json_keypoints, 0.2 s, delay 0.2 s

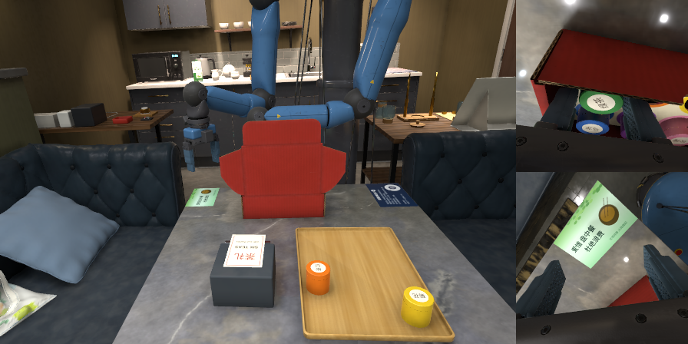R 420 -270 871, 0 1 -100, -98 17 0, 94. L 373 -81 797, 30 17 -94, -50 87 0, 52. Base. Camera 1155 418 1226, -78 -51 -37, -53 85 -5
{"right": {"points": [420.2, -270.9, 991.3, 476.5, -280.2, 871.3, 364.2, -260.4, 871.3]}, "left": {"points": [336.9, -101.7, 909.3, 355.4, -49.6, 796.9, 391.3, -112.0, 796.9]}, "base": [0.0, 0.0, 0.000]}

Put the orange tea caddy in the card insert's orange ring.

{"left": {"points": [337.7, -99.7, 949.4, 355.2, -48.0, 836.6, 391.1, -110.4, 836.6]}, "base": [0.1, 0.1, 0.000]}
